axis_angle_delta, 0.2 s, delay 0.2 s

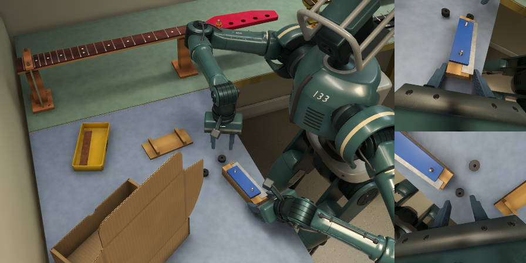R 370 -40 77, 0 0 -100, 90 -43 0, 43. L 329 160 23, 12 -74 -66, -97 -22 6, 57. Base. Camera 772 829 1116, -24 -66 -72, -94 35 -1

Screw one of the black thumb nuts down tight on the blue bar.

right position: 0.0 0.0 -0.4; rotation: -0.02 -0.03 1.00 1.2
left position: 0.0 0.0 -0.3; rotation: 0.61 -0.77 -0.17 0.8; gripper: 5.4
base: 0.0 0.0 0.0
